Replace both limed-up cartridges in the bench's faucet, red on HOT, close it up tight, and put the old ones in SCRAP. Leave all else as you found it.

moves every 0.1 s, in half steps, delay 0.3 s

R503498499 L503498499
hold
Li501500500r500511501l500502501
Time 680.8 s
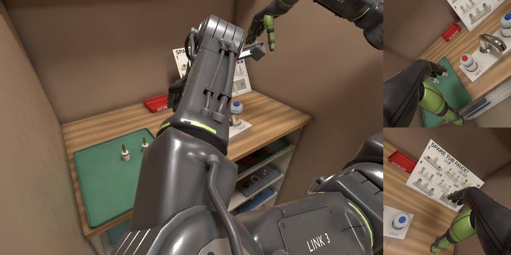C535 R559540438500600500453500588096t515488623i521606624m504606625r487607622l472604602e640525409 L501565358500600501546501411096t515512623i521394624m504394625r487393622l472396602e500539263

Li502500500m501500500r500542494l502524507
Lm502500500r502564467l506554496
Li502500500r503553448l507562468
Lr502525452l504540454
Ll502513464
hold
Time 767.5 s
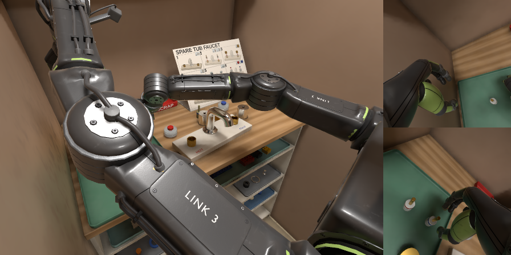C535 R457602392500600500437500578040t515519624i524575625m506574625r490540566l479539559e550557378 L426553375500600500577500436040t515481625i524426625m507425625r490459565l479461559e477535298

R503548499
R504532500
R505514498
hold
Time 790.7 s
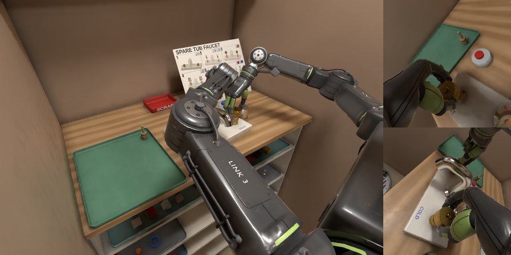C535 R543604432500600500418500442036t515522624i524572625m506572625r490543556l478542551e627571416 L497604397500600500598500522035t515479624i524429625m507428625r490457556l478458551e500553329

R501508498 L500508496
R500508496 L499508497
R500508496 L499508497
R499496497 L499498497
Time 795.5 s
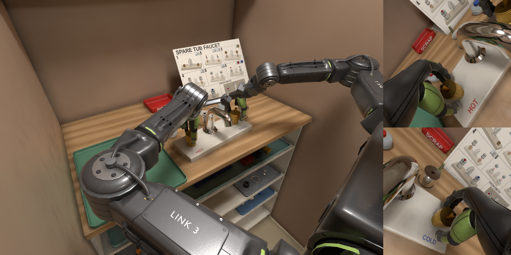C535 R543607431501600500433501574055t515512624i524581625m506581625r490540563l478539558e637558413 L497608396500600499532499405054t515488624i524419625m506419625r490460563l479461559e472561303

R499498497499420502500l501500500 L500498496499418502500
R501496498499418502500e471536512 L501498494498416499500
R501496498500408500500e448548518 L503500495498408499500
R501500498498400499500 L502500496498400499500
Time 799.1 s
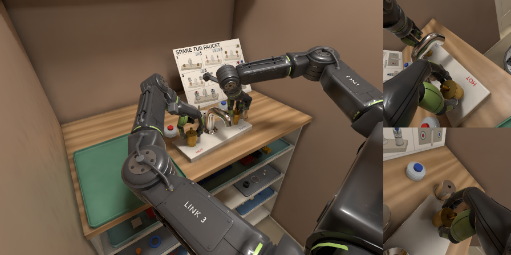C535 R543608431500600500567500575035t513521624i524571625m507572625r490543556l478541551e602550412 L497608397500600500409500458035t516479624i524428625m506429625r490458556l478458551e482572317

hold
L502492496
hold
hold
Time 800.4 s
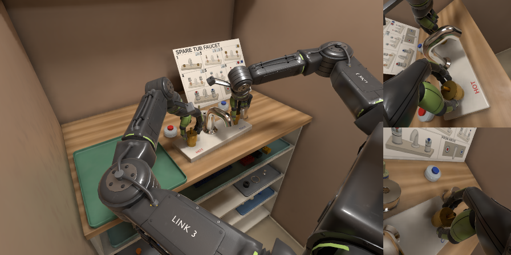C535 R543607431500600500526500597043t515518624i524575625m507576625r490543556l478541551e613547413 L497607396500600500438500421042t516482625i524424625m506426625r490458556l478458551e473572306

R500498496499414502500r500498504l500500503e572524494 L500498496500412500500r500499504
R502500496499412502500l500500502 L502498496500410500500l501501504
R502500496499410502500 L499498497502408501500
R501500498499416502500r500501501 L499498497500414500500r500500502
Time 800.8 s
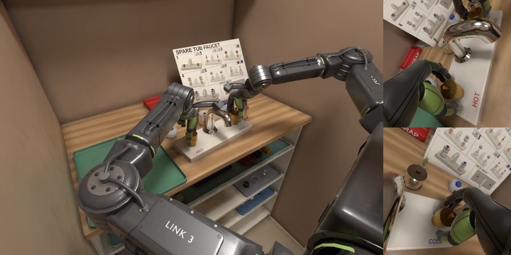C535 R543607431501600500463501593055t515512624i523582625m507581625r490541561l478539557e630552413 L497608396499600500498500400055t515488625i524418625m506418625r490459561l478460555e470566301

R498498499499420502500r500501501l501500501 L499496497500418500500
R499498497498422499500r500501501 L500498496500420500500r500501501
R501496498498422499500r500501501 L503500495498422499500
R499496497500420500500e477530511 L503500495497422501500
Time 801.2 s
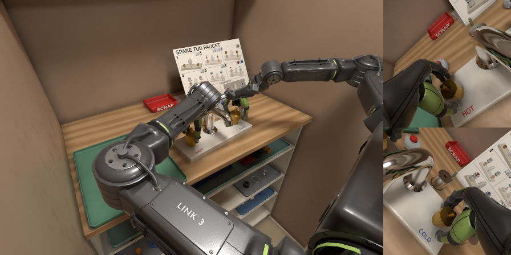C535 R543607431500600500413500550055t515512624i523582625m506581625r490539564l478539559e641557412 L497608396500600500560500420054t515488625i524418625m506418625r490459565l479461559e475561308

R501498498499416502500e461544516 L502500496497416501500
R502500496500406500500 L503500495498404499500e576504559
R499498497499418502500 L503500495498418499500
R497496496499456502500 L501498494499458502500e540502527
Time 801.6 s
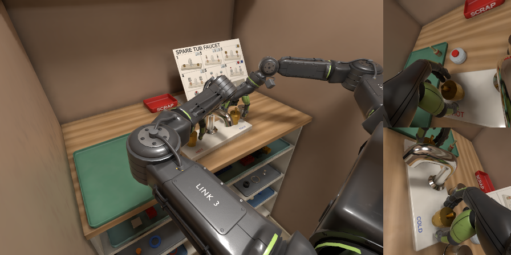C535 R543607431500600500400500492055t515512624i523582625m506581625r490540566l479540559e639562413 L497607396500600501595500468054t515488625i524418625m506418625r490460566l479461559e485560319

L501498494
L503496495500500500500
L502498496
Rt500511500i500489500m500489500 Lt500489500i500511500m500511500
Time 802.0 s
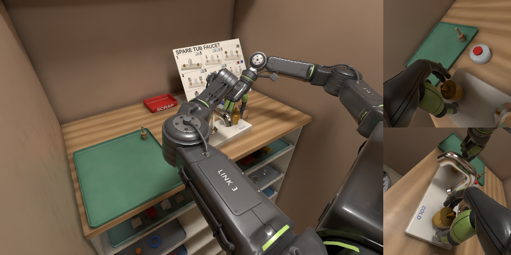C535 R543607431499600499418499442055t515512624i523582625m506581625r490540566l479540559e628567416 L497608396500600500598500522054t515488625i524418625m506418625r490460566l479461559e497561328

R501498498501502498500t500512500i500488500m500488500 L498500499500502500500t500488500i500512500m500512500
R501498498t500512500i500488500m500488500 Lt500489500i500512500m500512500
Rt500504500m500500499 Lt500498499i499500499m500500499
R501498498500518500500t501506499i500497499m500496498 L500498496501518498500t501490498i499503499m500501499r500500498l500499499
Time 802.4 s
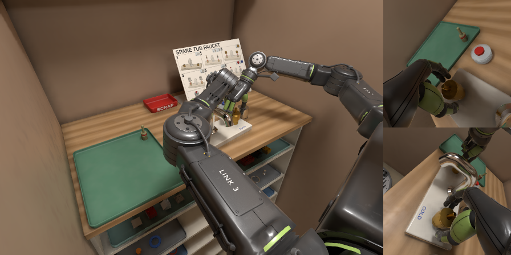C535 R543607431499600500418499442052t515513624i523580626m506580625r490540566l479540559e628566416 L497608395500600500598500522051t515486625i524420625m506420625r490460566l479461559e497561329

R501500498503560499500t501515497i499493498m499492497r500500497l500500498 L501498498501560498500t502481495i498507498m500505497r500500497l500500497e454488467
R501498498503588499500t502520495i498490497m499488497e564482485 L498496499500588500500t501478494i499510498m500508497l501500497
R500498496502590501500t502521494i498488497r500500497l501500497 L497496496500590500500t501480495i499511498r500500497l501500497
R499498497501586503500m500488496r500500497 L496496498500584500500t501479494i499513497m500511497r500500497l501499498
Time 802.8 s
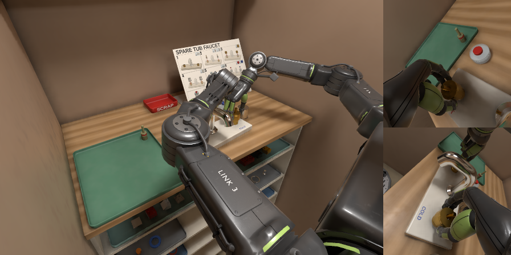C535 R543607431500600499415500447038t515520625i524572626m507574625r490540566l479540559e629566416 L497608395500600500599500516038t515480624i524427625m506428625r490460565l479461559e496560328

R499496497501568503500l501501498e522486491 L498496499503566499500l500500498
R499496497500544500500r500500497l500500498 L498496499503544499500r500500497l500500498
R501496498500532500500m500489497r500500497l500500498 L498496499500532500500
R501496498500528500500 L500496500500528500500t500478495i499512498r500499497l500499498e488496485
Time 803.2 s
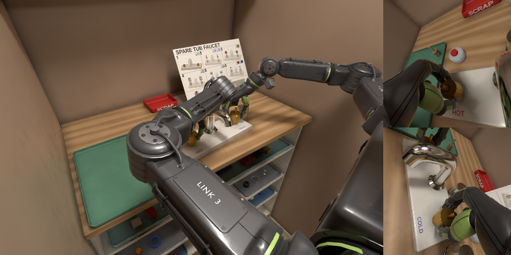C535 R543608431500600500400500510035t515522624i524572625m506572625r490540562l479540557e641563413 L497608395500600499588500452035t516478624i524427625m506429624r490460561l479461555e482558316

R501496498500526500500r500501497l500501498 L501496498501526498500
R499496497502528501500 L501496498501526498500
R499496497502528501500t502513497i499492499m500492498l500501498 L501496498500526500500m500509497r499499498l500499499
R501496498500526500500m500493498r500501499l500501498 L501496498500526500500
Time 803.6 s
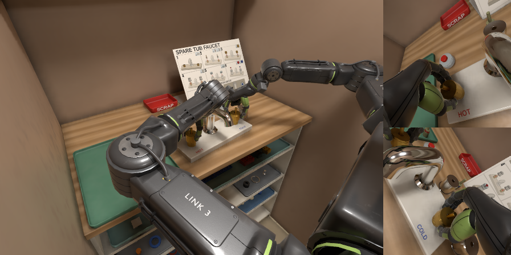C535 R543608431500600500407500537035t515522624i524572625m506572625r490540559l479540554e642561412 L497608396499600500571500429035t515479624i524428625m506430625r491460559l479460553e477559311

R501496498501540498500e483480503 L501496498501542498500
R499496497501564498500t501514497r499501499 L501496498501566498500
R499496497500582500500e448474509 L501496498501582498500t502477494r500498499l500499499e478510464
R499496497500586500500 L501496498501586498500
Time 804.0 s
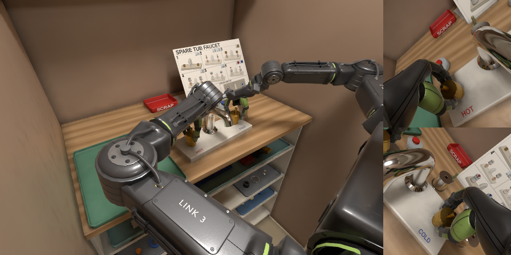C535 R543608431499600500417499556036t515521624i524572626m506572625r490541557l478541552e641561412 L497608396499600499555500417035t514479624i524428625m506429625r490458556l478459552e474560307

R501496498501586498500t502517497i498492498m500492498r500501499 L502496496500586500500
R501496498501584498500e421478505 L502496496500586500500
R501496498500584500500t502518496i498491498m500491497 L504496497501586498500
R502496496500586500500t501515497i499493498m500494498r500501500 L502496496501586498500e521526538
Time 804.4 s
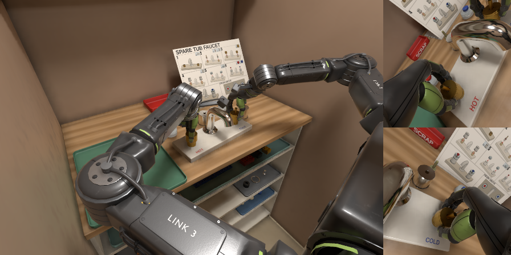C535 R543608431500600500459500591036t515521624i524571626m506572625r490542556l478542551e631555414 L497608396500600500502500400035t514479624i524428625m506429625r490457556l478458551e470563301

R502496496501588498500t501516496m500493497e417482491 L502494496501590498500
R500498496501588498500t501515497m500493498e418464481 L502494496502592501500e552500569
R502496496501572498500e430462478 L502494496503574499500
R502494496503536499500 L502494496502538501500t503478494
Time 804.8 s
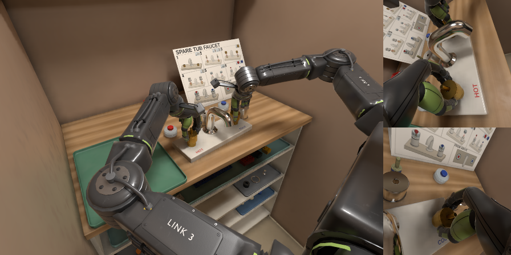C535 R543608431499600499523501597036t515521624i524571625m506572625r490543556l478542551e614552414 L497608396500600500442500419035t514478624i524428625m506429625r490457555l478458551e472570305

hold
R502496496500502500500
Rt502516497 L502494496500500500500
Rt502518496i498491498m500491497
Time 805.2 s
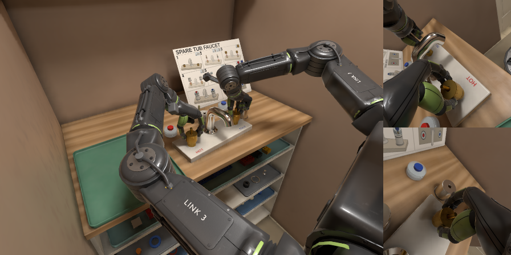C535 R543608431500600500567500575036t514521624i524571625m506572625r490543556l478542551e601545411 L497608397500600500410500457035t514478624i524428625m507429625r490457555l478458551e481570316

Rt503519495i498490498
R502496496500498500500t501511498i499495499m500495498 Lt501488498i499507499m500506499
Rt500501500i500499500m500499500 L500494496500498500500t500499500i500501500m500501500
R499494497500480500500t499498500i500502500m500502500 L500494496500480500500t500502500i500498500m500498500
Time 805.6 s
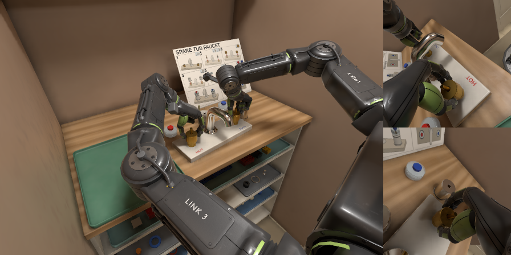C535 R543608431500600500567500574036t515521624i524571625m506572625r490543556l478542551e601546411 L497608397500600500409500458035t515479624i524428625m507429625r490457555l478458551e481570316

R499496497500444500500t499496500i500504500m500504500 L500496496499444502500t500504500i500496500m500496500
R500496496500418500500t499492500i500509500m500509500r500499502l500499501e564494506 L498498495499416502500t501508500i500491500m500490500r500501502l500501501
R502496496500414500500t500492500i500508500m500508500r500497503l500498504 L501500494500412500500t501509500i499492500m500491500r500502504l500502504e456482437
R501498498499416502500t500495500m500505500r500496505l501497504 L502500496500414500500t500505500i499495500m500494500r500504505l501503504
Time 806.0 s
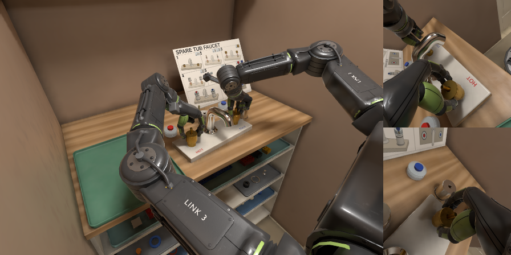C535 R543608431500600499562500578039t515519624i524572625m506573625r490543556l478542551e603545411 L497608397500600500412500452038t514481625i525427626m507428625r490457555l478458551e480570315

R499500497499416502500t501499500r500499506l501499505 L501500498500414500500i499499500r500502506l501502505
R501500498500418500500r500500505e576520501 L499500497502416501500t500499500
R501498498499420502500r500500503l500500503 L499498497502418501500r500501503e504466500
R499496497499416502500r500500502 L499498497500414500500r500500502l500500502
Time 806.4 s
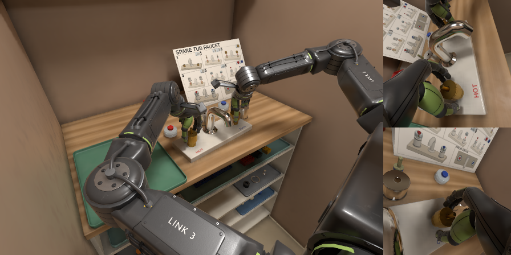C535 R543607431500600500504500600055t514512624i524581625m506582625r490540559l478540554e618546412 L497608396499600499458499409055t515489625i524418626m507418625r490459559l478460554e471566303

R502498496499412502500r500500502l500500502 L500498496500410500500r500500502
R501498498499414502500e548524493 L501496498502410501500
R501498498499418502500 L501498498502416501500r500500502l501500502
R501498498499422502500r500500501 L500500496500422500500
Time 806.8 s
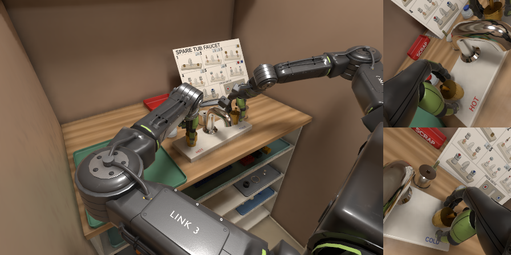C535 R543608431501600500443500582055t515512624i524581625m506582625r490540564l478539558e634551412 L497608396500600499519499402054t515488625i524418626m507418625r490461564l478461557e471558302

R499498497500424500500 L498498495500422500500
R498496499500422500500e486532511 L500498496499422502500
R501498498500422500500e472544515 L503498495497422501500
R503500499498414499500e455546518 L503498495498414499500
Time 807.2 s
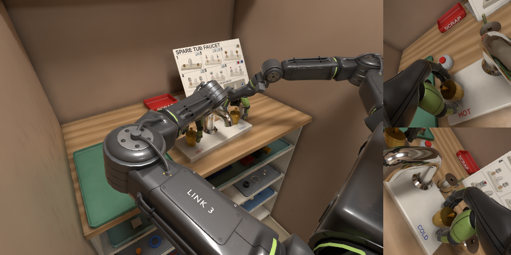C535 R543608431500600500406500533055t515512624i524581625m506582625r490540566l478539559e641556411 L497608396500600501574500432054t515488625i524418626m507418625r490460566l479461559e478554311

R501498498498404499500 L503500495498404499500
R498496495499424502500 L503498495498424499500
R498498495499464502500 L503500495500466500500
hold
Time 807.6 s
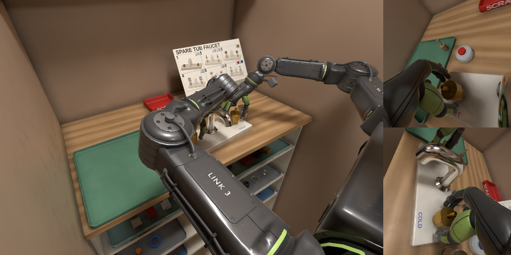C535 R544608431501600500404501473054t515512624i524581625m506582625r490540566l478539559e636564414 L497608395500600500599500488054t515488625i524418626m507418625r490460566l479461560e490555322

R500496496
hold
hold
hold
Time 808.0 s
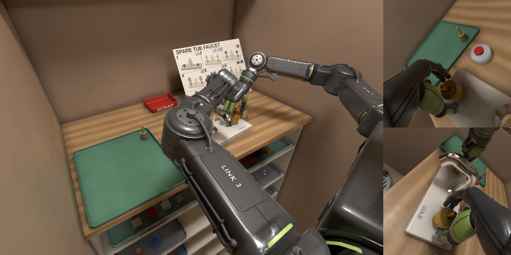C535 R543608431500600499419499442054t515512624i524581625m506582625r490540566l478539559e628566416 L497608395500600500598500522054t515488625i524418626m507418625r490460566l479461560e497557328

L500500500
R499498497 L500502500
L499500497
hold
